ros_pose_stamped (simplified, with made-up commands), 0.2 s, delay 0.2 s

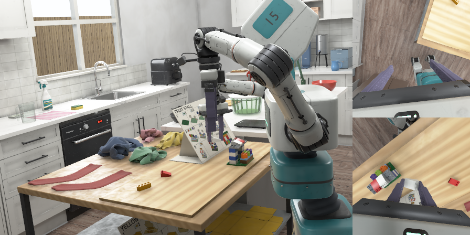R 352 -436 153, 0 0 -100, 92 39 1, 47. L 326 181 371, 0 0 -100, 0 -100 0, 128. Base. Camera 259 1450 657, 14 -97 -20, -99 -12 -8
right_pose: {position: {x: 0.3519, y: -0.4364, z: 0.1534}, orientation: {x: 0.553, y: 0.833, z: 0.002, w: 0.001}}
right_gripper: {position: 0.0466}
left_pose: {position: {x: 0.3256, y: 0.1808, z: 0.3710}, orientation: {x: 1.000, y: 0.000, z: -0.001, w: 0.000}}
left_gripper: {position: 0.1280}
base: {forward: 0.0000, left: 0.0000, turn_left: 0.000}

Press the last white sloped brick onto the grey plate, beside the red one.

right_pose: {position: {x: 0.3016, y: -0.4867, z: 0.1565}, orientation: {x: 0.675, y: 0.737, z: -0.001, w: 0.001}}
right_gripper: {position: 0.0356}
left_pose: {position: {x: 0.3255, y: 0.1808, z: 0.3711}, orientation: {x: 1.000, y: 0.000, z: -0.001, w: 0.000}}
